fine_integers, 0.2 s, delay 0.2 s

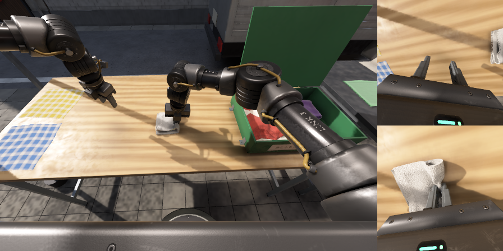R 581 62 824, 13 13 -98, 8 -99 -12, 9. L 586 351 952, 20 9 -97, -37 -91 -16, 49. Base. Head 0 52. Camera 124 0 1375, 62 0 -79, 0 -100 0
58088,6227,82394,-30085,-1020,-2035,904,58559,35143,95170,-29389,5988,-2770,4854,0,0,0,-3,9083

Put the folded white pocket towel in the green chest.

57999,6261,84999,-30111,-1627,-2154,426,58622,35173,95121,-29395,5988,-2760,4854,-15,0,-1,-11,9083
